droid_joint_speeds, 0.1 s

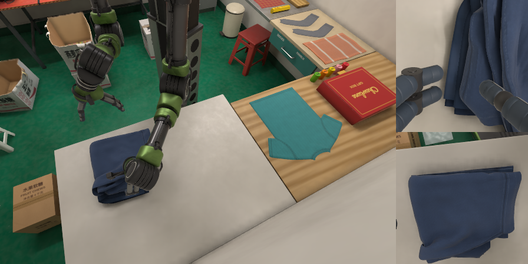R joints -53 8 109 -41 -104 -116, 392 76 254, 0 0 -100, -90 44 0, 126, tips 0 -75 146, 12 74 147, -12 74 147. L joints 26 7 85 39 -112 34, 508 317 118, 35 -15 -93, -50 -87 -5, 35, tips 0 26 144, 12 -26 146, -12 -27 146. Torso joints 758. Base. Camera 504 617 865, -41 -28 -87, -63 77 5

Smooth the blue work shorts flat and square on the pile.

[0.00, 0.00, 0.00, 0.00, 0.00, 0.00, 0.00, 0.000, 0.000, 0.000, 0.000, 0.000, 0.000, 0.000, 0.000, 0.000, 0.02, 0.21, -0.51, 0.05, 0.00, -0.03, 0.75, 0.000, 0.059, 0.026, 0.000, -0.021, 0.020, 0.000, -0.012, 0.019, 0.000, 0.000, 0.000, 0.00]
